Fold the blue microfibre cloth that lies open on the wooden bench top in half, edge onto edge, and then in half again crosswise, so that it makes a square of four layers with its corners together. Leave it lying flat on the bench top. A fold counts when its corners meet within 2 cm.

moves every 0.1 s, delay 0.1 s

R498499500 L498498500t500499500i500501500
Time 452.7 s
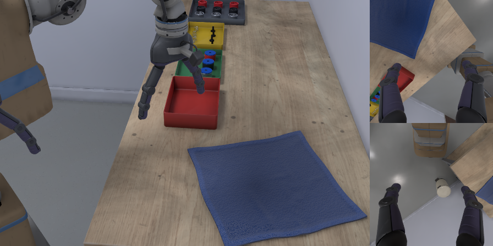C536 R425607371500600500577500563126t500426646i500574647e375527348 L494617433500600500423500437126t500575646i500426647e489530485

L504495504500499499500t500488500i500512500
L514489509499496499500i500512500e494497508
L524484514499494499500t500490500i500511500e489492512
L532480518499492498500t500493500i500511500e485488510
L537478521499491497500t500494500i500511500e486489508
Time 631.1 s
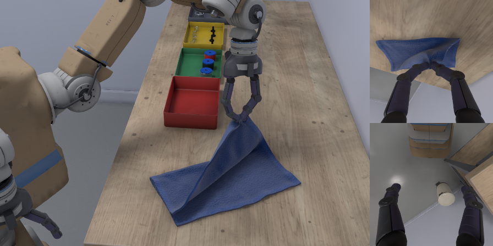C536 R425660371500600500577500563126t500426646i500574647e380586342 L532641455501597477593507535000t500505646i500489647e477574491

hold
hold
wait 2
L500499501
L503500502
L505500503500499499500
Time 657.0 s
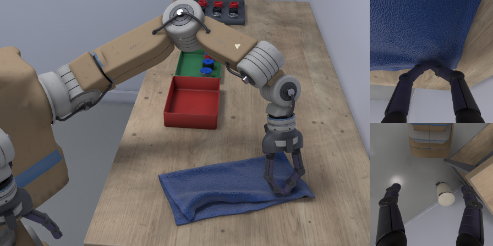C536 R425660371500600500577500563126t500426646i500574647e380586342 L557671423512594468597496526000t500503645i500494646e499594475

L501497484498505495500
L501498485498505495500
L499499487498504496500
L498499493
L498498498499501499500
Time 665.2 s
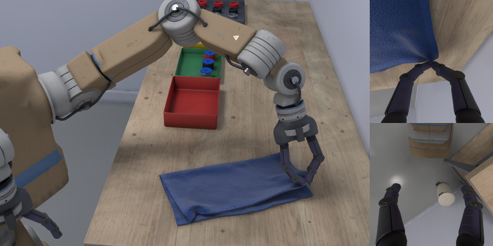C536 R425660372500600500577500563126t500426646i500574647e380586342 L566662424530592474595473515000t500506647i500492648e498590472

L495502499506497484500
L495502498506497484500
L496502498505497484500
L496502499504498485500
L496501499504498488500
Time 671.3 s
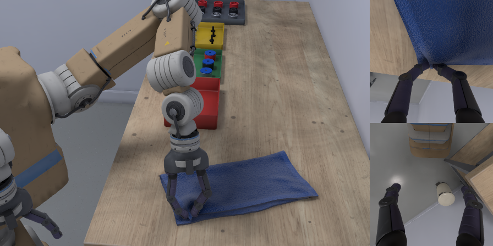C536 R425660372500600500577500563126t500426646i500574647e380586343 L502671408506596472598500521003t500510648i500490648e494587480

Lt500484492i500523488
Lt500472484i500539474
Lt500465477i500547462
hold
hold
Li500547463
L499498500
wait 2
L499494500
L498490500e500501502
L497486501499501502500
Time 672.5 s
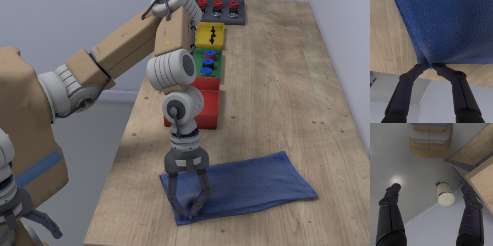C536 R425660371500600500577500563126t500426646i500574647e380586343 L502670408506596471598500521000t500509647i500492648e494586480

L497485502498503504500
L497486502498506506500
L497489502498506507500
L498492501498504505500
hold
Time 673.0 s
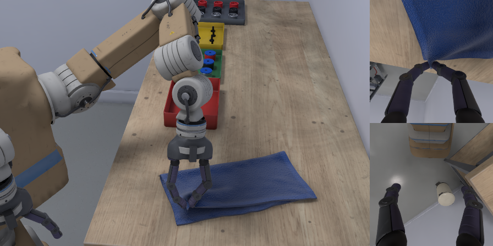C536 R425660372500600500577500563126t500426646i500574647e380586343 L501664408495595468599510514000t500508646i500492648e493588484

hold
L498499500
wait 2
L498499500499504499500
L498500499497509498500
L498500498495513498500
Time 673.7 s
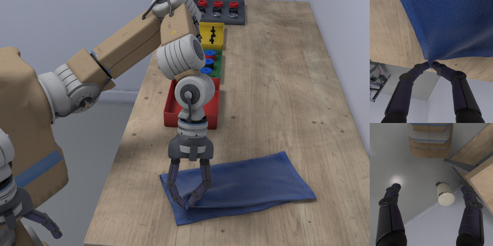C536 R425660371500600500577500563126t500426646i500574647e380586343 L501664408493594467599510509000t500508646i500492648e493589485

L498500497495514498500
L498500497495515497500
L497501497494515497500
L497501498494515497500
L498500498494515497500
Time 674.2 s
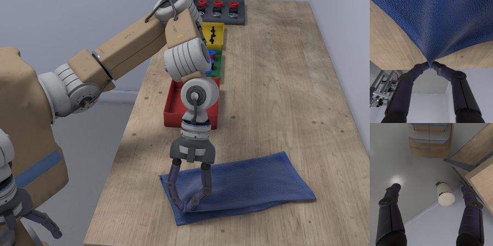C536 R425660371500600500577500563126t500426646i500574647e380586343 L500665406488591460598505481000t500508646i500492648e494593488

L498499498495513498500
L497500498496511498500t500467478
hold
L499499500499502500500
hold
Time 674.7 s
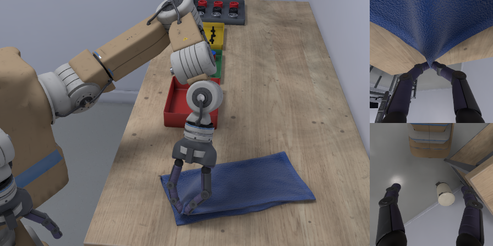C536 R425660371500600500577500563126t500426646i500574647e380586342 L500666405483589457593500463000t500508646i500492648e495596489

hold
L498498500
Lt500468479i500546464
Lt500478486i500535476
Lt500500496i500508493
Lt500515500i500486499
Lt500517501i500482500
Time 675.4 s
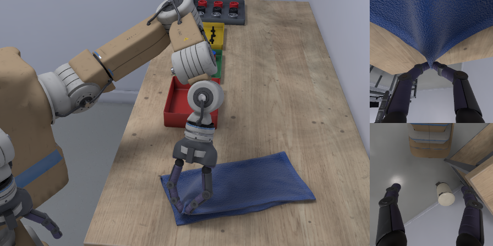C536 R425660371500600500577500563126t500426646i500574647e380586342 L500666405482588457593500463002t500511645i500492646e495596489

Lt500516502i500481501
Lt500506500i500491500
Lt500501500i500498500
Lt500499500
L498497500t500499500
L498495500
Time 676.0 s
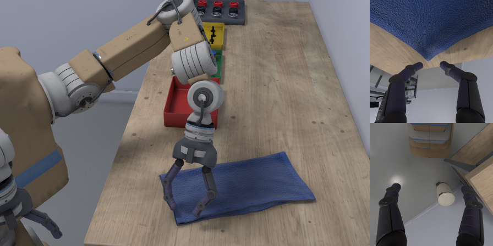C536 R425660371500600500577500563126t500426646i500574647e380586343 L500666405482588457593500463035t500526646i500474647e495596489

L498493501
L499492501
L499492500
L499493500
hold
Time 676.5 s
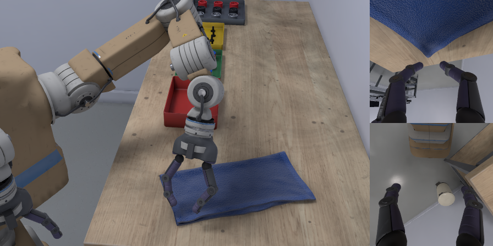C536 R425660372500600500577500563126t500426646i500574647e380586343 L500663405482588456593500463035t500526646i500475647e495595490

hold
hold
L508494509503495499500t500495500i500505500
L519490518505490499500
L527488524507487499500t500495500i500505500
L531490528508486500500t500495500i500505500
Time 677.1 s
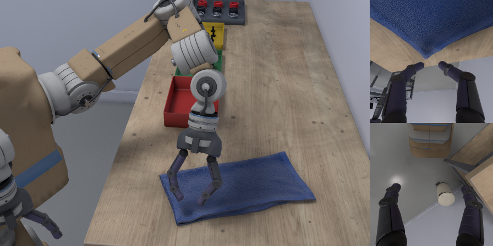C536 R425660371500600500577500563126t500426646i500574647e380586343 L504660409486590459595501470028t500522646i500478647e493594491

L533493531508486499500t500495500i500505500
L534497532508486499500t500495500i500505500
L534499533508486499500t500495500i500505500
L533499532508487499500t500495500i500505500
L534500533508487499500t500495500i500505500
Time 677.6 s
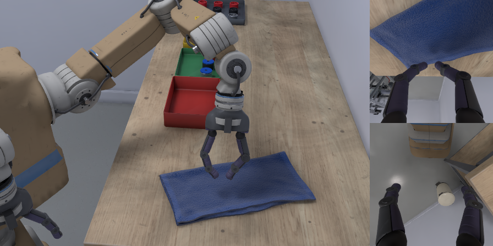C536 R425660372500600500577500563126t500426646i500574647e380586342 L522658425495595469600504495013t500514646i500485647e491590491

L534500532508487498500t500495500i500505500e500488485
L535500532508488498500t500495500i500505500
L535501531507489498500t500495500i500506500
L535506530506490499500t500499500i500502500
L535509529505492499500t500491496i500513494
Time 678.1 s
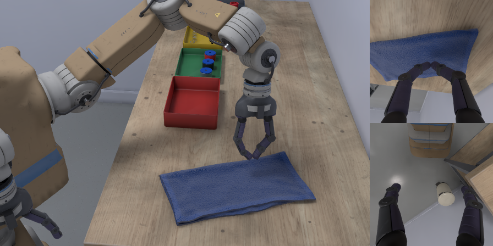C536 R425660371500600500577500563126t500426646i500574647e380586342 L541659443501598481598502518000t500507646i500492647e491585484

L531509525504494499500t500480489i500529483
L524508521503495498500t500477487i500533479
L513505512t500484492i500524487
Lt500492496i500514493
L499498501t500499499i500504498
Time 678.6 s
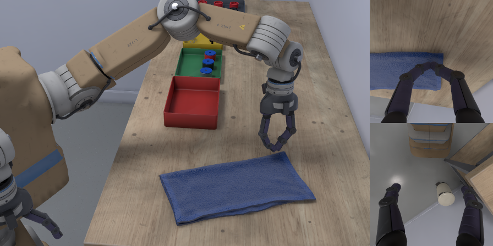C536 R425660372500600500577500563126t500426646i500574647e380586342 L556664455504599487596500528000t500504645i500494646e496589476

Lt500500499i500503499
L499499500i500503498
L500501499i500503498
L502503498
L502504497
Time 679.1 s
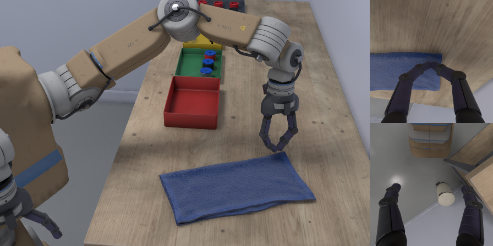C536 R425660371500600500577500563126t500426646i500574647e380586342 L557665455504599487596499528000t500507645i500493646e497589475

L502504497500500500500
L502505499
L501506500
L499506501
L498505502
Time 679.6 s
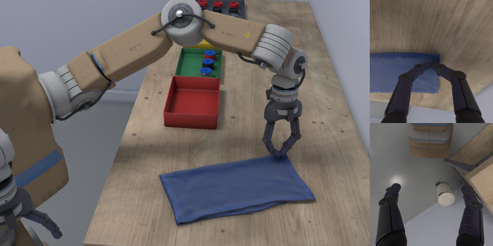C536 R425660371500600500577500563126t500426646i500574647e380586342 L559668454504599487596500528000t500507645i500493646e498591473

L497504504t500487493i500520489
L496502505t500476485i500534476
L496500506t500471480i500541468
L496499506500500500500
L496499504t500472481
